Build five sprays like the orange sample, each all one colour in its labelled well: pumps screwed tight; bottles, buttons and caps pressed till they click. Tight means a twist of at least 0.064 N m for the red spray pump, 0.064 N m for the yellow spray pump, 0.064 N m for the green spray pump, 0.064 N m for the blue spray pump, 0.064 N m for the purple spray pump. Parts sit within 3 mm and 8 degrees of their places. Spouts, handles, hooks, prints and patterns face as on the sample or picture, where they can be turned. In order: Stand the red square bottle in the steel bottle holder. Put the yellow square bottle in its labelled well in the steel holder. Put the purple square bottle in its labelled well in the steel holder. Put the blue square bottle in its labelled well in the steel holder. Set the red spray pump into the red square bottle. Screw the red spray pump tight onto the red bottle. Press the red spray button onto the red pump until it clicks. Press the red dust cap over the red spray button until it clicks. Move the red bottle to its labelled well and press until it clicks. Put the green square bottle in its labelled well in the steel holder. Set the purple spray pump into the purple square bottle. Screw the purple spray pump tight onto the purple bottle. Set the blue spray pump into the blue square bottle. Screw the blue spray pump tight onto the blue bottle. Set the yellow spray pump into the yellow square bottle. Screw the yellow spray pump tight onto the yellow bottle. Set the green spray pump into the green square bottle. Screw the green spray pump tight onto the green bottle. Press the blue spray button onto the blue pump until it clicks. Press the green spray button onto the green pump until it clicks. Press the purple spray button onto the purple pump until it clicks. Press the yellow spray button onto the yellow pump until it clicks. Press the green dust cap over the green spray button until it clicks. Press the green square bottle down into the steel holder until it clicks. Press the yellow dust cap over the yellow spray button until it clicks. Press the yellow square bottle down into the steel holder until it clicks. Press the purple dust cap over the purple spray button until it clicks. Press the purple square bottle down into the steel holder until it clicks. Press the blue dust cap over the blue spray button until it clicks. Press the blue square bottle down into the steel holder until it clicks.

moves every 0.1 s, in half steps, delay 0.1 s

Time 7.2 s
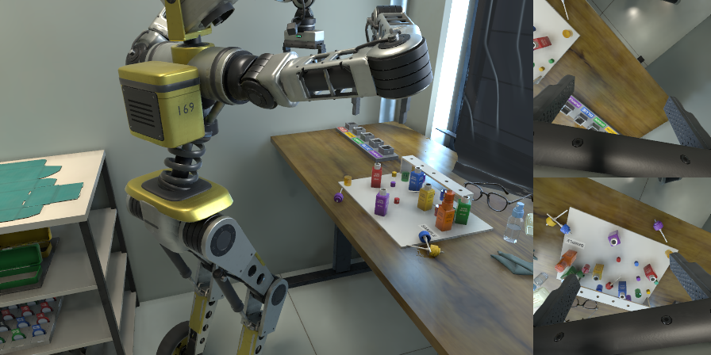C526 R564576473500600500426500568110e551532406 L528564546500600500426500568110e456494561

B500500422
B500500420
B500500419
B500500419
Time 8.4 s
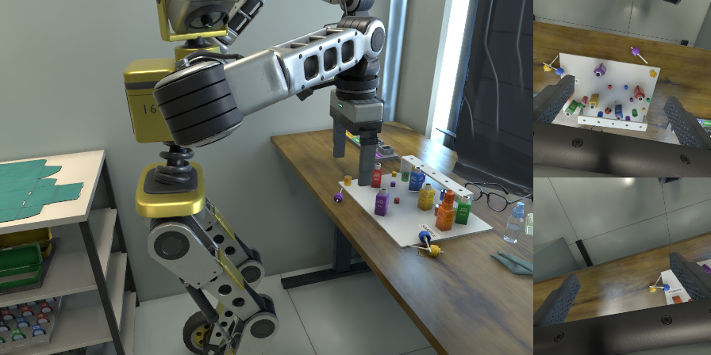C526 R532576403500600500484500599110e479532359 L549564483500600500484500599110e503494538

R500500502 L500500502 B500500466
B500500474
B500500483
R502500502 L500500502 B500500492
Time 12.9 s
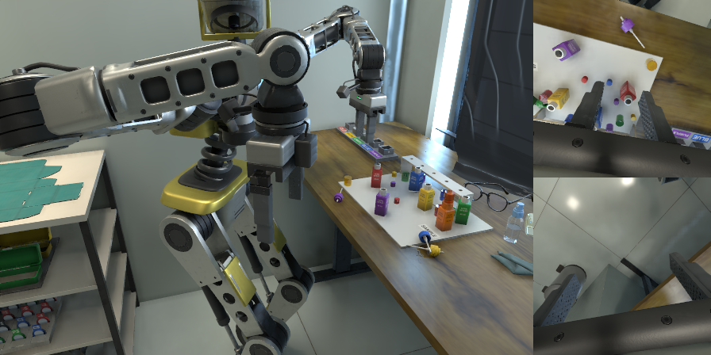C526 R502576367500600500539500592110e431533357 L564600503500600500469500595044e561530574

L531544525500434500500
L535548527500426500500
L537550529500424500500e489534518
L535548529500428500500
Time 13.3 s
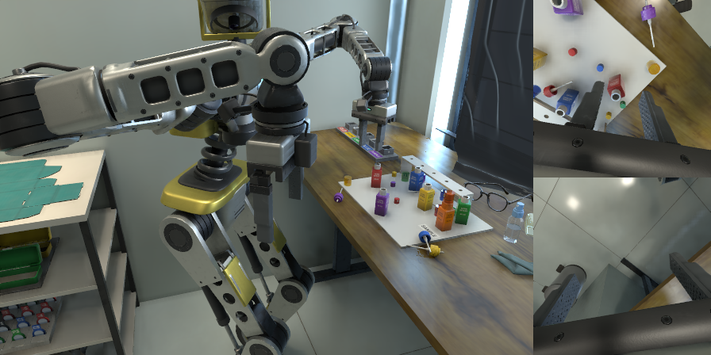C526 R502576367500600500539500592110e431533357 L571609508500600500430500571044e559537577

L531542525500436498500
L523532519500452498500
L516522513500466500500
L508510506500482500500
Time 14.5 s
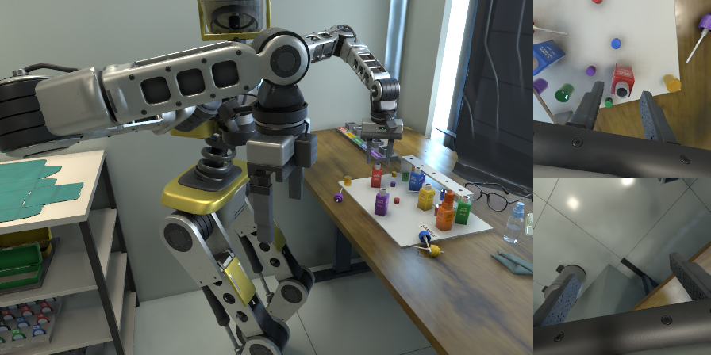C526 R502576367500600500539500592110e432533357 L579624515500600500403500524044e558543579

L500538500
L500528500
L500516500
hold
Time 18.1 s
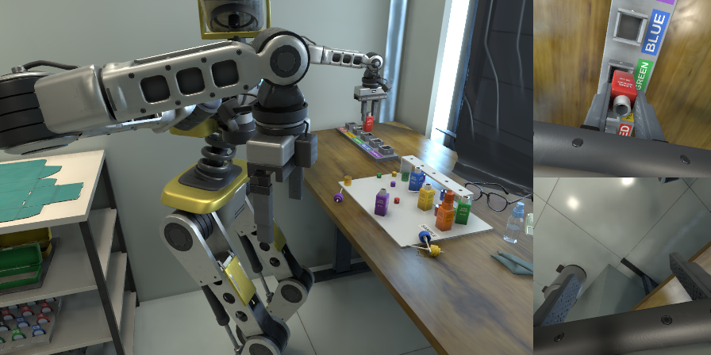C526 R502576367500600500539500592110e431532357 L594620609500600500403500478027e523553598

L504508504
L508514506
L506520504500498500500
L502522502
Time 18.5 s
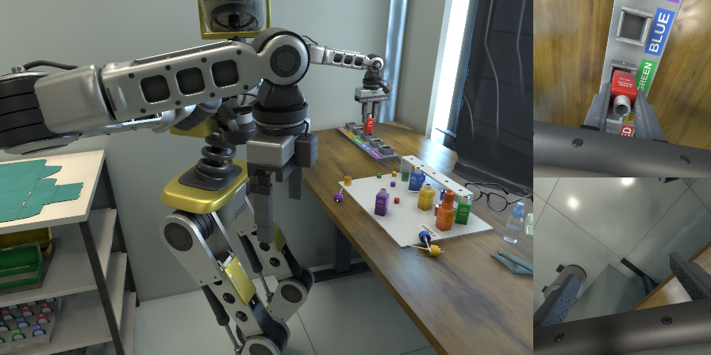C526 R502576367500600500539500592110e431532357 L595623609500600500403500477027e525553598

L500522500
L500520500
L500520500
L500520500
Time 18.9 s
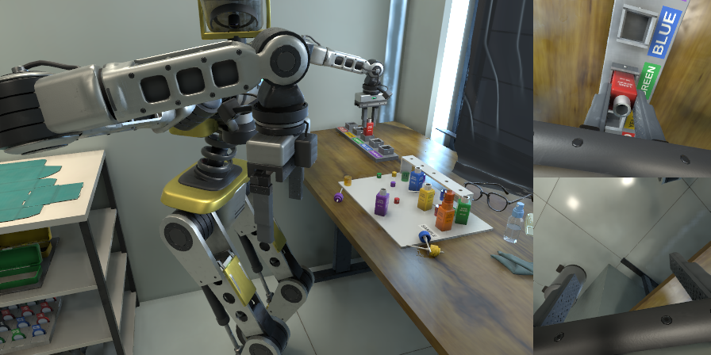C526 R502576367500600500539500592110e431532357 L595627610500600500403500477027e527552597

L500512500
hold
L500500500
hold
L500500500500500500514
hold
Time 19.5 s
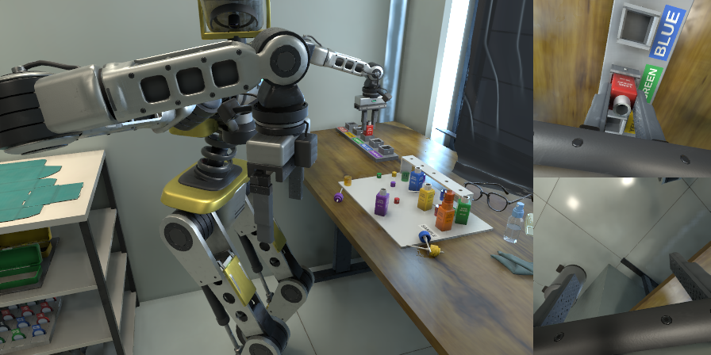C526 R502576367500600500539500592110e431532357 L595630610500600500403500477027e528552597

hold
hold
L500496500
L500474500
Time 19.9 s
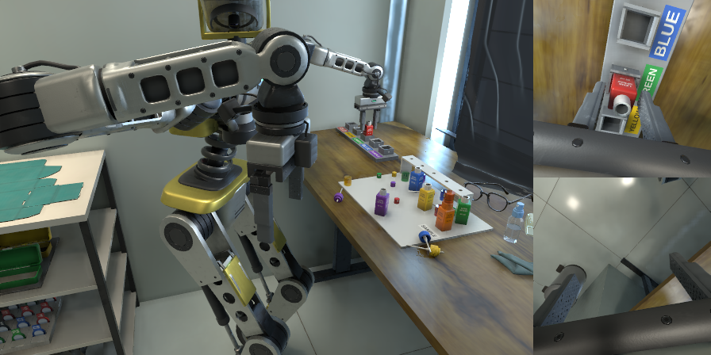C526 R502576367500600500539500592110e431532357 L595630610500600500403500477041e528552597

L500450494500500500503
L501442468500498500500
L504446438500496500500e486508504
L505466408500494500500e494504502
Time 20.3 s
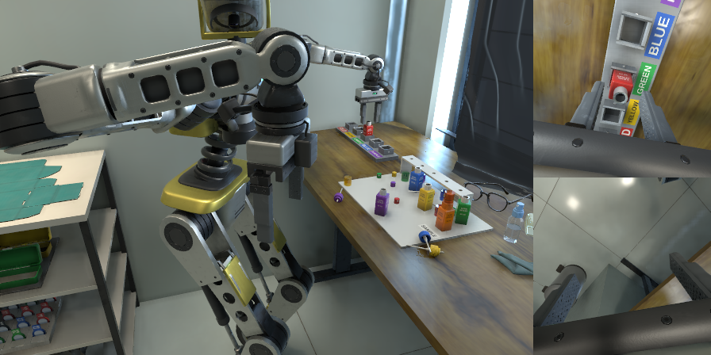C526 R502575367500600500539500592110e431532357 L595621607500600500403500476044e525552598

L506486388500492500500e506500498
L506498378498492502500e520494495
L508502378498490500500
L508504378500490500500
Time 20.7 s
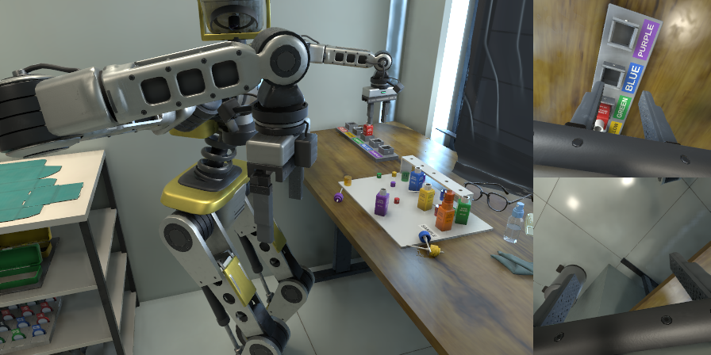C526 R502575367500600500539500592110e432533357 L596616584500600500404500471044e526552597

L506504378500492500500
L506504376498492500500
L506504378498490500500
L506504378498490500500
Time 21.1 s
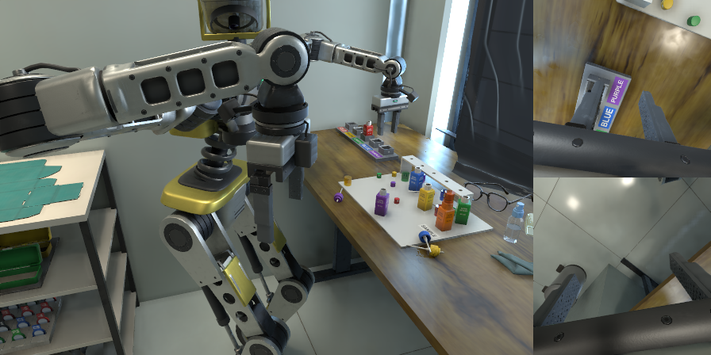C526 R502576367500600500539500592110e432533357 L598617557501600501406501465044e537549594

L506504378498490500500e576476448
L506504378500490500500
L508502378500492500500
L506504378498492500500
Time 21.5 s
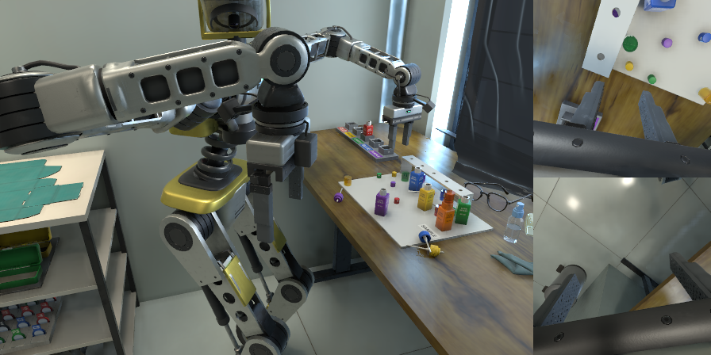C526 R502575367500600500539500592110e431532357 L600618531501600501409501458044e554544583

L508502378498490500500e569484416
L506502378500490500500
L508502378500492500500
L505504390498492500500
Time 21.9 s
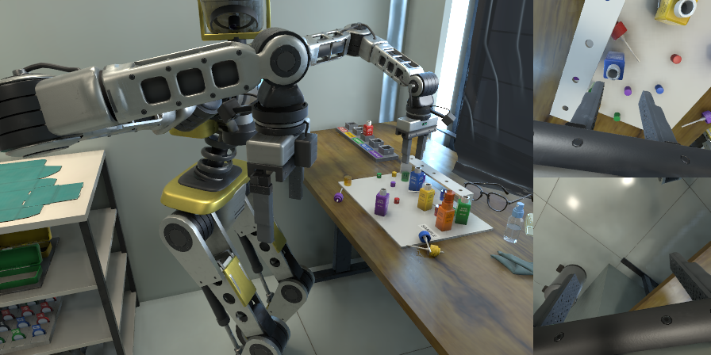C526 R502576367500600500539500592110e432533357 L601618507500600500412500453044e570541564

L505502404498494500500
L502502426500494500500
L502502448
L501502474
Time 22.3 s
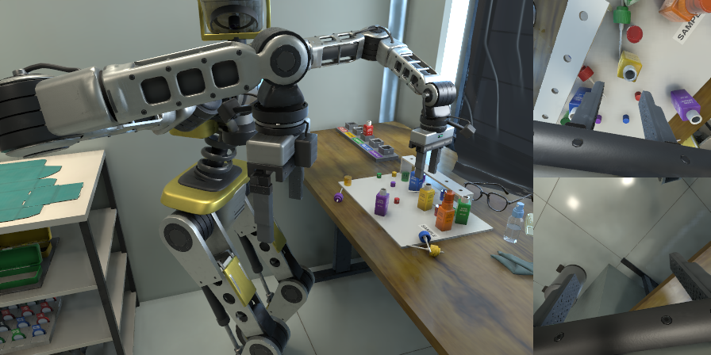C526 R502576367500600500539500592110e432533357 L602619483500600501415500448044e578542546

hold
hold
hold
hold
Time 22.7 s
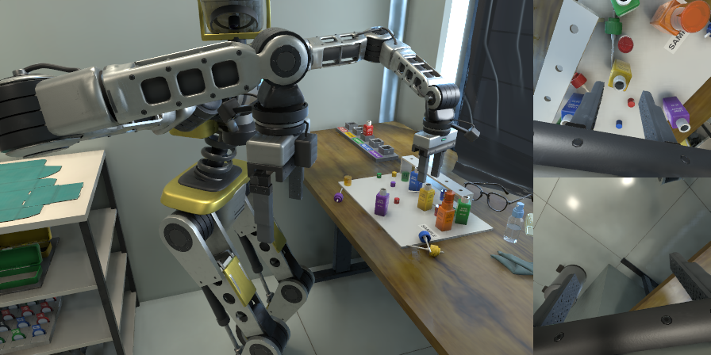C526 R502576367500600500539500592110e432533357 L602619479500600500415500447044e578542543

L504516500498506498500
L508534502498512498500
L506544502500510500500
L502544500500506500500e505514484
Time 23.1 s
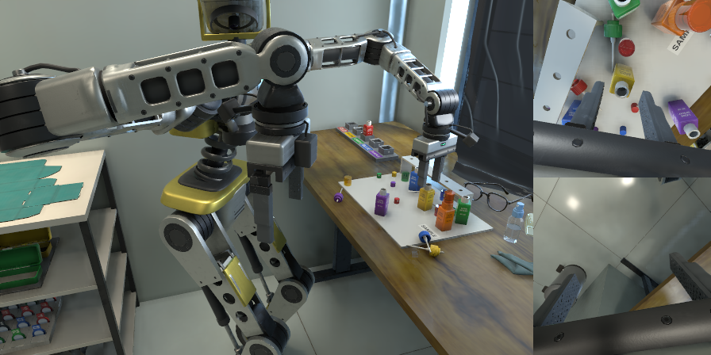C526 R502576367500600500539500592110e432533357 L603624480501600500412500452044e578544543

L500538500
L500528500
L500516502
L500506500
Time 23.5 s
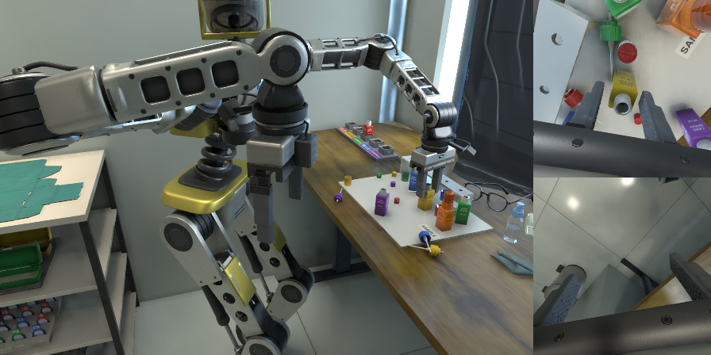C526 R502576367500600500539500592110e431533357 L603631480501600500412500453044e579547541

hold
L500500500500500500460
L500500500500500500460
L500500500500500500471
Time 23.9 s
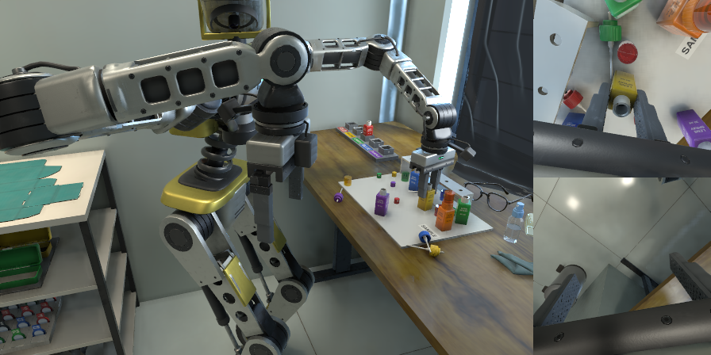C526 R502576367500600500539500592110e431533357 L603632480501600500412500453027e579547541

hold
hold
hold
L500486500
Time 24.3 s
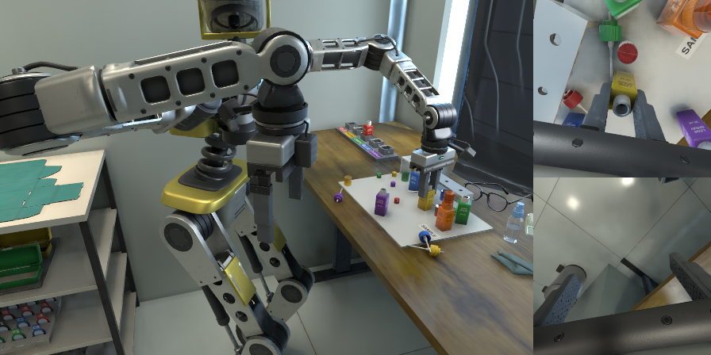C526 R502576367500600500539500592110e431533357 L604632480501600500412500453027e579547541

L500470500
L500454502
L500444508
L499424522500502500500
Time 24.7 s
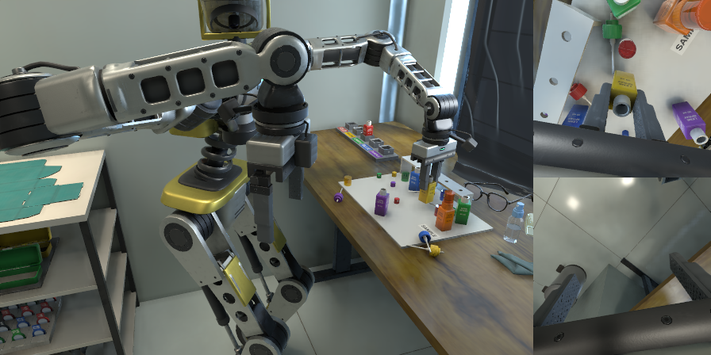C526 R502576367500600500539500592110e431533357 L603624480501600499412500453027e579544543

L497412542
L494420572502504502500
L493440598502506502500
L490466614500506500500
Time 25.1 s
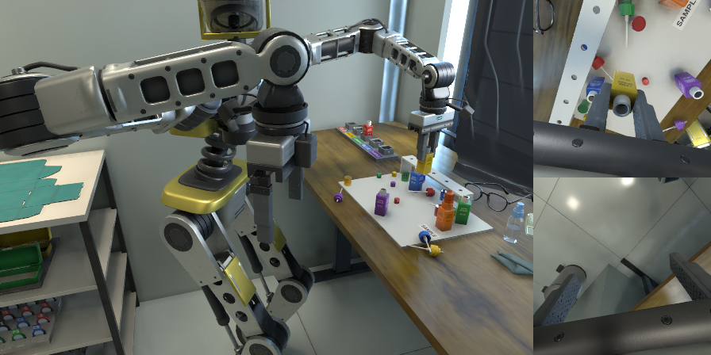C526 R502576367500600500539500592110e431533357 L602607492501600500410501456027e575537554

L490484622500506500500
L490496624502506502500
L492502624502506500500
L490504624502506500500
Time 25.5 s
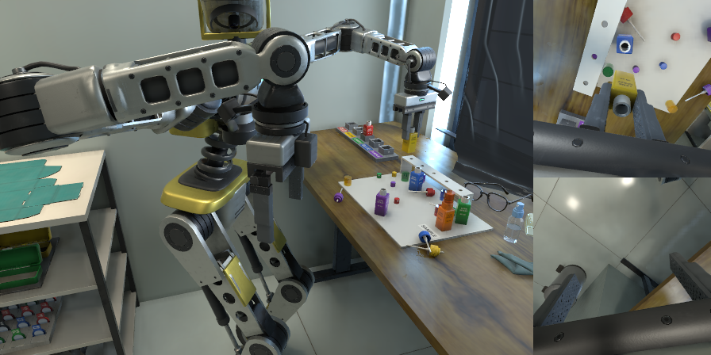C526 R502576367500600500539500592110e431533357 L601604515501600499409500459027e561539575

L490502626500506500500
L492500624500506500500
L492502624502506500500
L492502624502506500500
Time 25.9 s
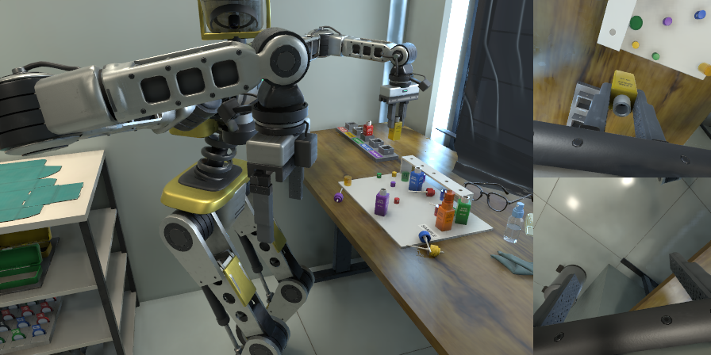C526 R502576367500600500539500592110e431533357 L598604542501600499407501463027e544546590

L490502624500506500500e433530526
L490502624500506500500e441534520
L490502624502506500500e450530514
L490502624502506500500
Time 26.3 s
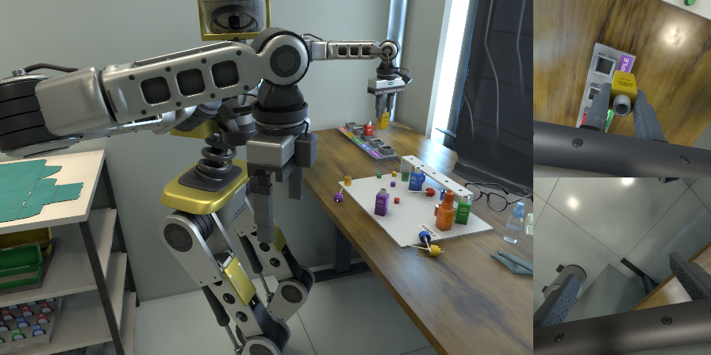C526 R502576367500600500539500592110e432533357 L596605573501600499405501468027e529552597

L492502624502506500500
L492502624502506500500
L492504624502506500500e488504502
L492512622502506500500e502502500
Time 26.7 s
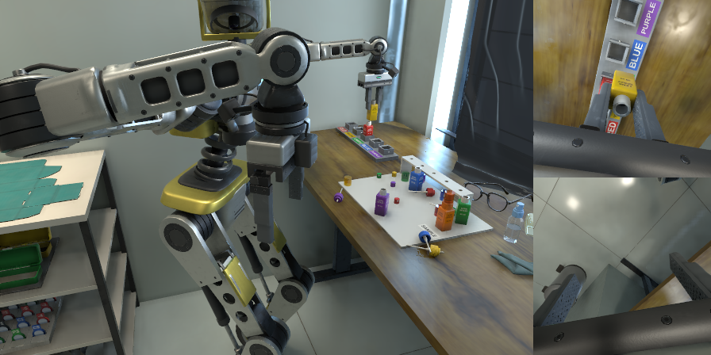C526 R502576367500600500539500592110e432533357 L593605600501600499404500472027e521555598

L492524618500508500500e514496498
L495542598e516496495
L498556574502504500500
L501556544
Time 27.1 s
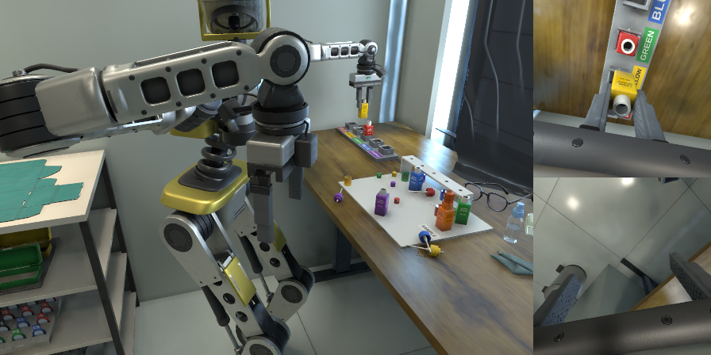C526 R502575367500600500539500592110e432533357 L591612623500600499403500476027e523555598

L501546520
L502524506
hold
hold
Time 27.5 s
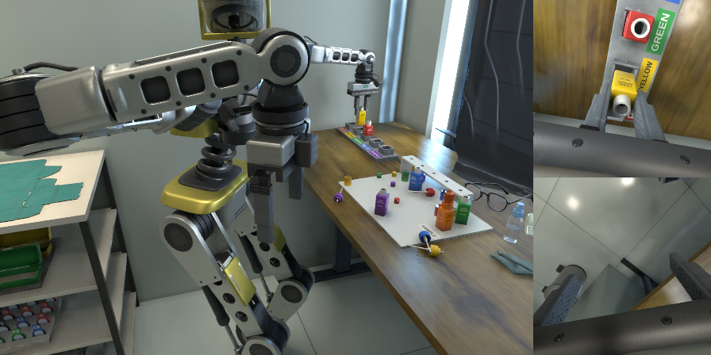C526 R502576367500600500539500592110e432533357 L591620628500600500403500477027e527554597

L500500498
hold
L500502500
L500508500
L498514498
L498518498
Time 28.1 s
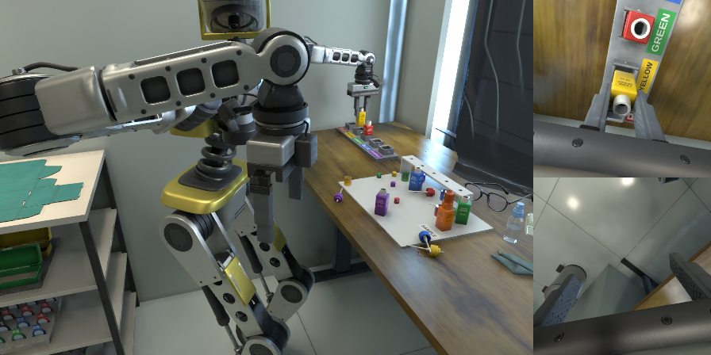C526 R502576367500600500539500592110e432533357 L591622627500600500403500477027e527554597

L498522500
L500522500
L500522500
L500522500
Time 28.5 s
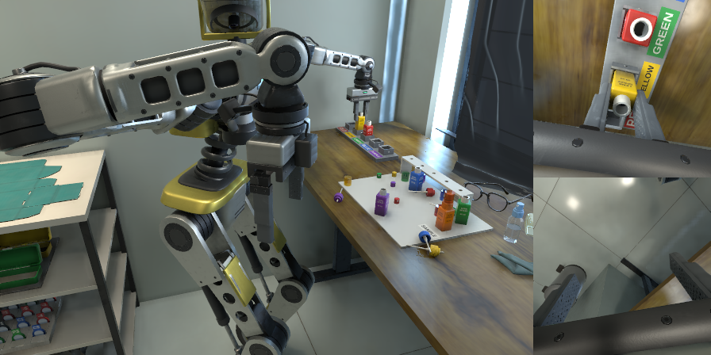C526 R502576367500600500539500592110e432533357 L591626627500600500403500477027e528553597

L500522500
hold
hold
L500502500
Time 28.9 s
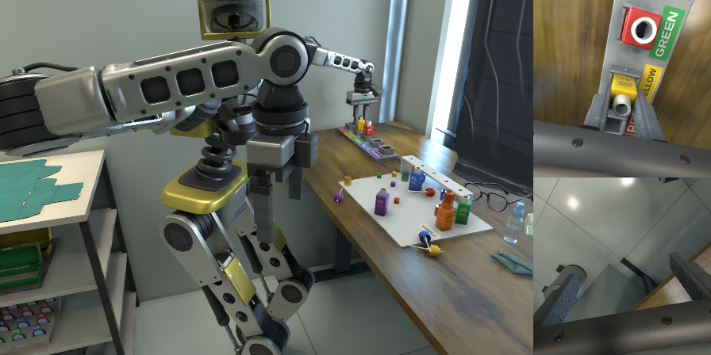C526 R502576367500600500539500592110e432533357 L591630627500600500403500477027e529553596

hold
hold
hold
L500502500500500500514
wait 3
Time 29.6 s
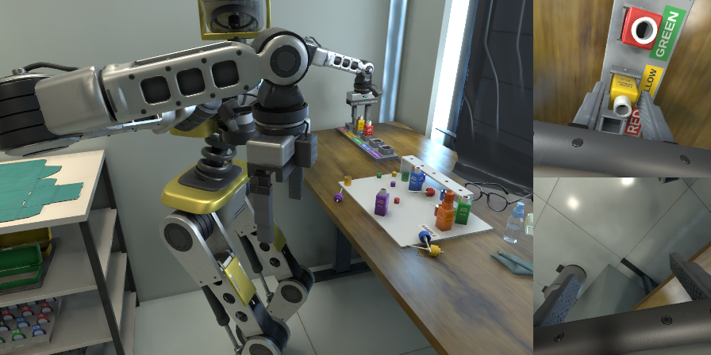C526 R502576367500600500539500592110e432533357 L591630627500600500403500477041e529553596

L500484500
L500458500
L497444480500498500503
L492442446500494500500
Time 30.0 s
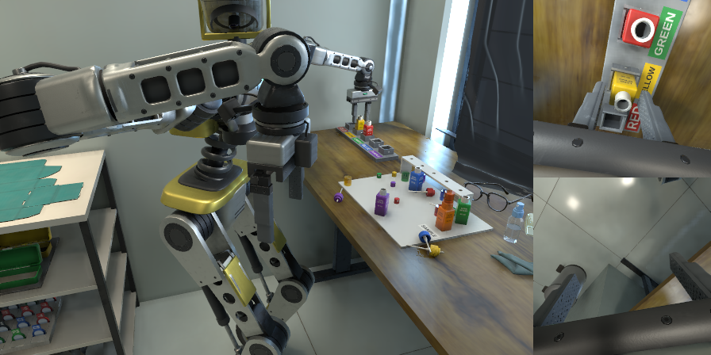C526 R502576367500600500539500592110e432533357 L591626627500600500403500477041e528553597

L489454414500488500500
L485476389500484500500
L484494375500484500500e466508505
L482502369500482502500e482512501
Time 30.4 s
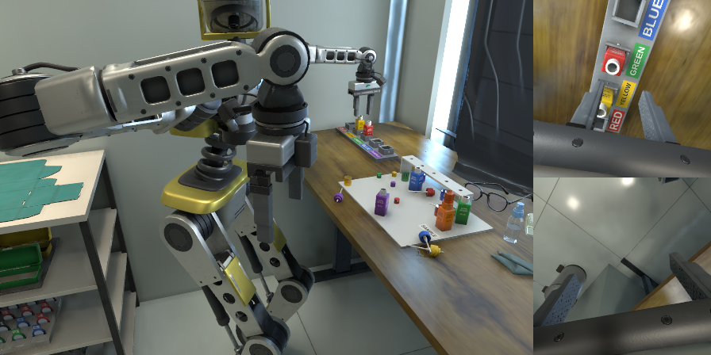C526 R502576367500600500539500592110e432533357 L589616610501600500405501469044e517554599

L482504367498482502500e496506500
L482506367498482500500e504496500
L482506369498482500500e516496499
L482506367498482502500e534496495
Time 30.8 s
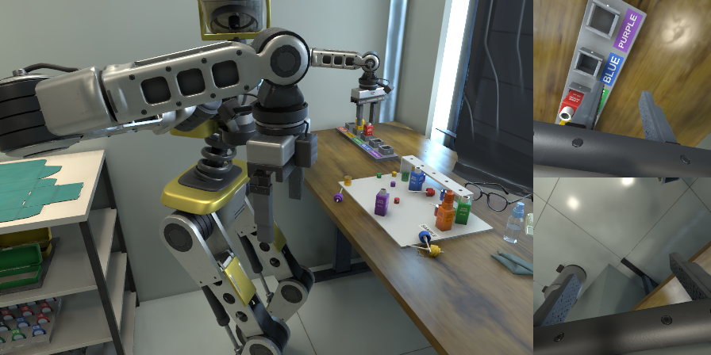C526 R502576367500600500539500592110e432533357 L585616582501600501410501457044e515555599

L484506367498484502500
L484506369498484500500
L482506369498482500500
L482504369498482502500
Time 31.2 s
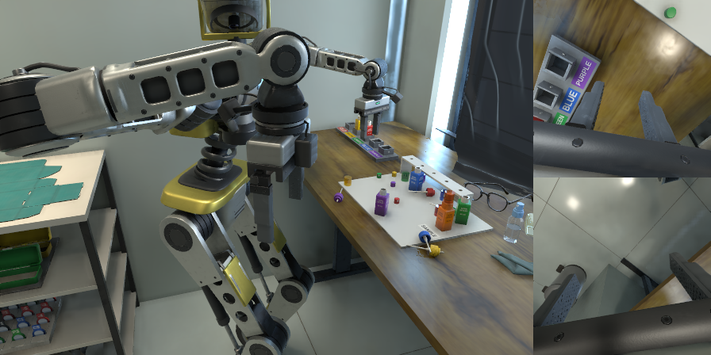C526 R502576367500600500539500592110e432533357 L582617554501600501416501446044e525553598

L482504369498482502500
L482504369498482500500
L482504369498482500500e608468425
L482504369498482500500e607468409
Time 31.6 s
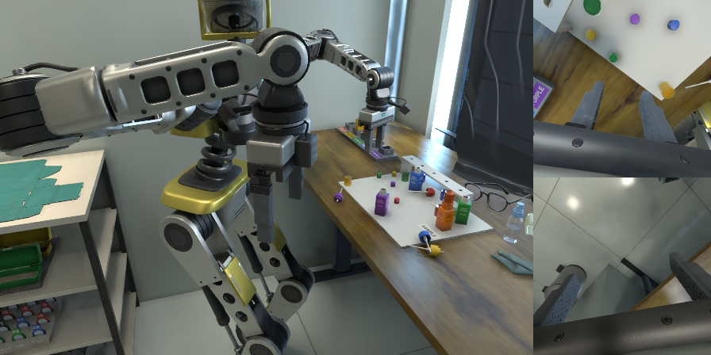C526 R502576367500600500539500592110e432533357 L578618526501600501424501435044e547546588

L482504371498482500500e600476391
L484504371500482500500e590482381
L484502377498482502500e572486378
L486502387498484502500e554494386
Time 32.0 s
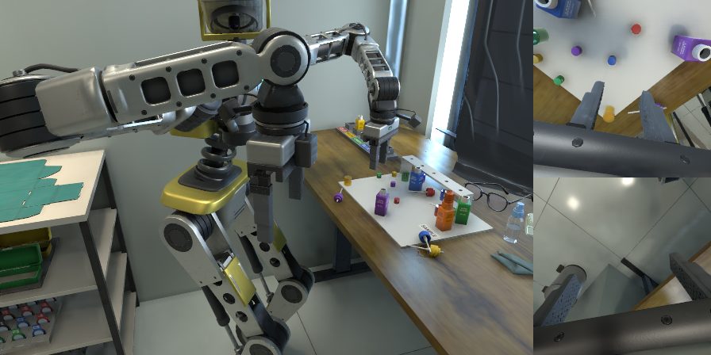C526 R502575367500600500539500592110e432533357 L575619498501600501433501426044e569541565

L487502406498488500500
L490502430498490498500
L495502458
hold
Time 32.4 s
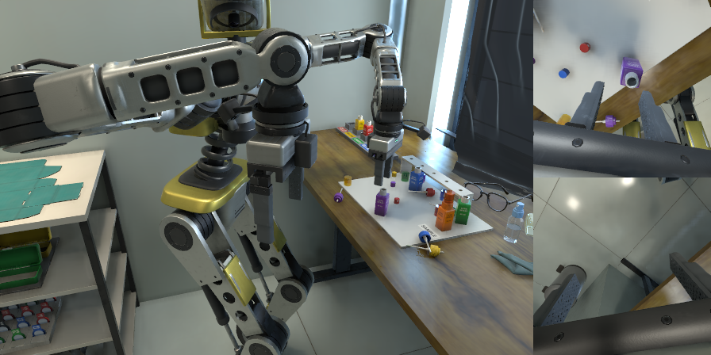C526 R502576367500600500539500592110e431532357 L572619477500600500441501420044e578540544

L500500498
hold
hold
L502516500500496500500
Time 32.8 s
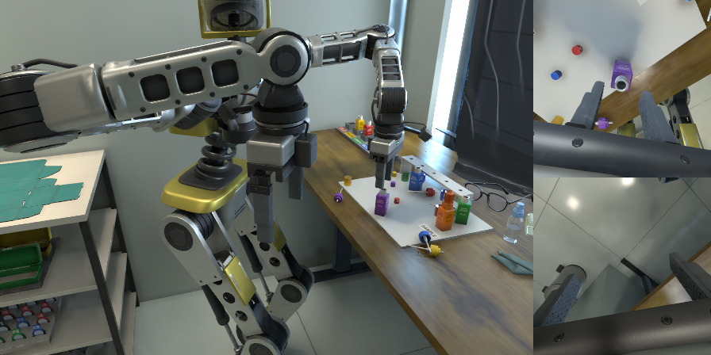C526 R502576367500600500539500592110e431532357 L572619475501600500441500419044e579540542

L504534500500494500500
L504544500
L502544500500498500500
L500538500
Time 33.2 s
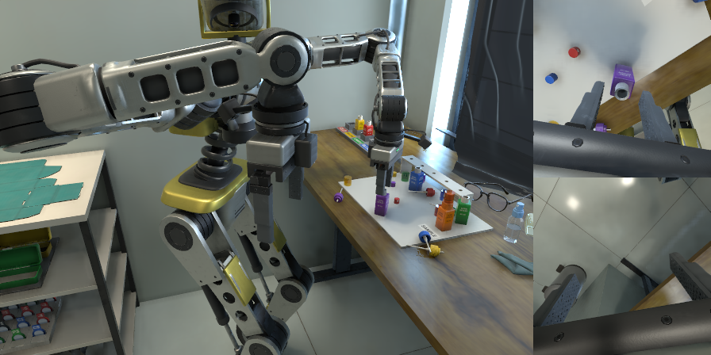C526 R502576367500600500539500592110e431532357 L572625475501600500443500418044e579544541

L500528500
L500516500
hold
hold
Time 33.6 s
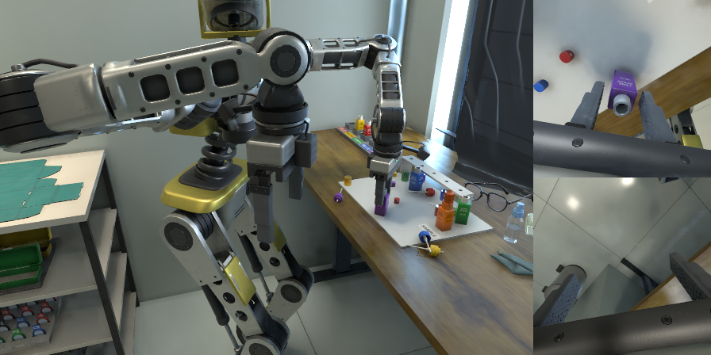C526 R502576367500600500539500592110e431532357 L572632475500600500444500417044e579547540

L500500500500500500460
L500500500500500500460
L500500500500500500461
hold
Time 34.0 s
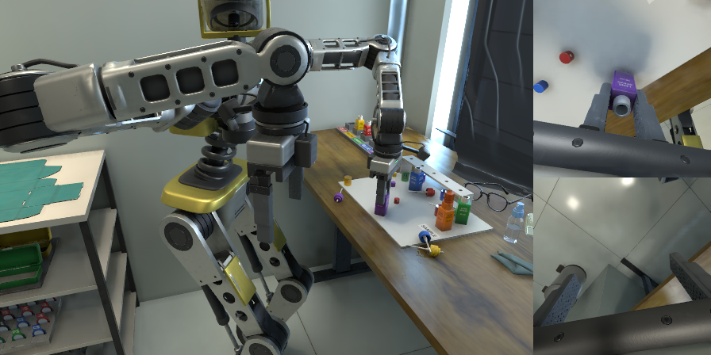C526 R502576367500600500539500592110e431532357 L572632475501600500444500417027e579547540

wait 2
L502480504
L504462514500502500500
L513460542500510500500
L524472575500516502500e476474577
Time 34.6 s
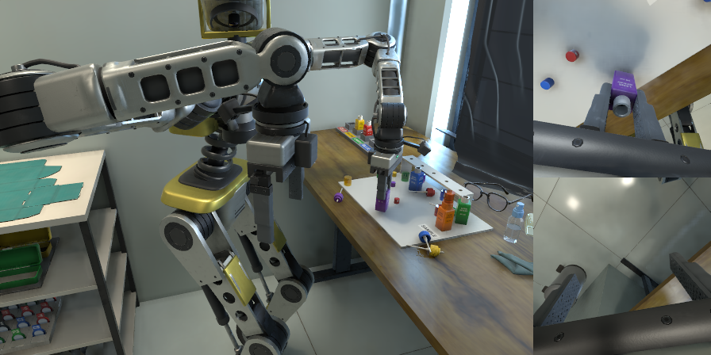C526 R502576367500600500539500592110e431532357 L573628476501600500443500418027e579545542

L533482599500520502500
L535488609500524500500
L536494613502524500500
L536496615502524500500
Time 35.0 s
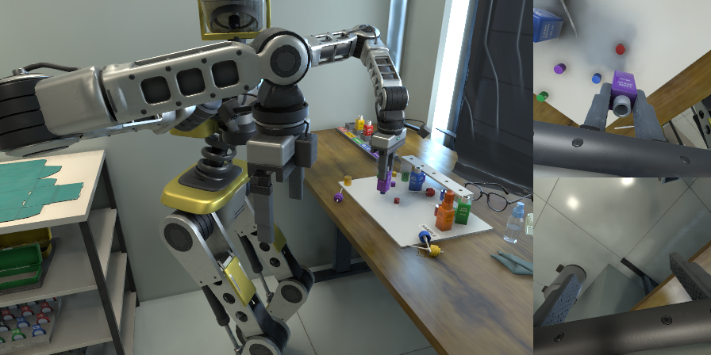C526 R502575367500600500539500592110e432533357 L579623496500600499432499427027e571542563

L536496615500526500500
L536496615500526498500
L536498613502524500500
L536496613502524500500
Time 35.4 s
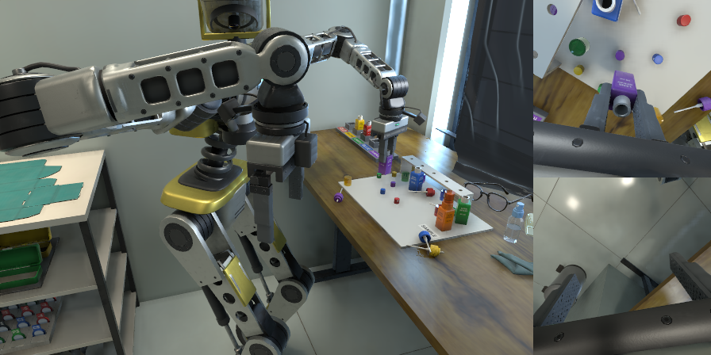C526 R502576367500600500539500592110e432533357 L587622521500600499419500441027e555545582

L538496613502526500500
L536496615500526500500
L536498613500526500500
L536496611502524498500
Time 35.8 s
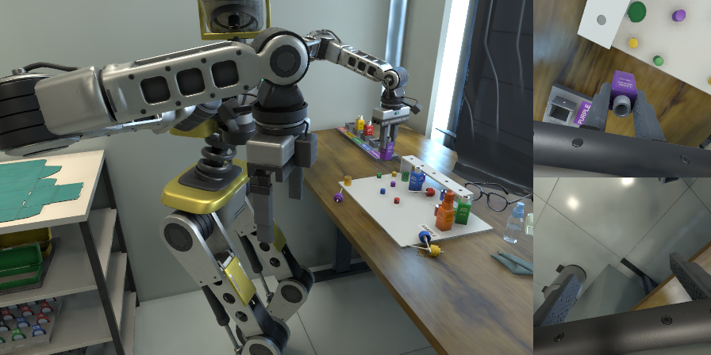C526 R502576367500600500539500592110e432533357 L594621546500600499410499456027e541548591

L533496603502522498500
L527498589500520500500
L522500569500516500500
L516498549502512500500
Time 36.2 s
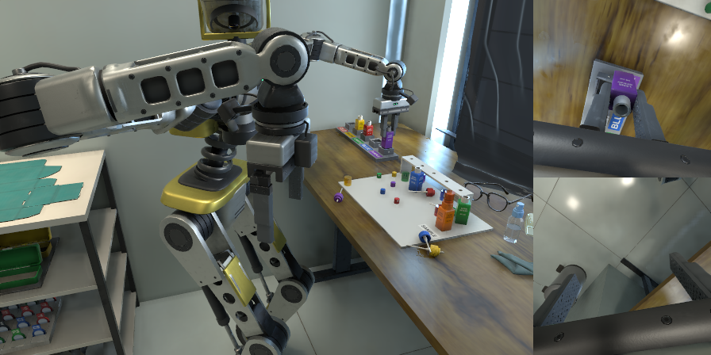C526 R502576367500600500539500592110e432533357 L601621568500600499404500472027e536549594

L509498524
hold
hold
L500500500
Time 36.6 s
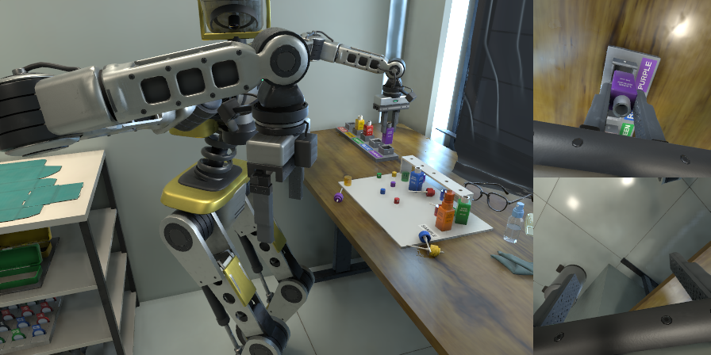C526 R502576367500600500539500592110e432533357 L603621575500600500403500477027e536549594

L500502500
L500514500
L500526500
L500530500
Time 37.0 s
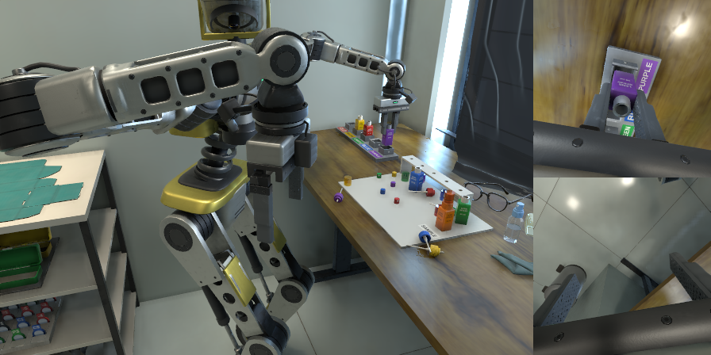C526 R502576367500600500539500592110e432533357 L603623575500600500403500477027e536549594

L500526498
L498526498
L500526500
L500516500
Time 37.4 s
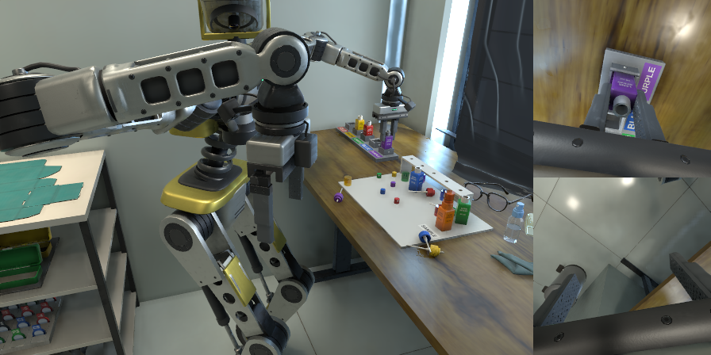C526 R502576367500600500539500592110e432533357 L603629575500600500403500477027e538549593

hold
hold
L500502502498500500500
hold
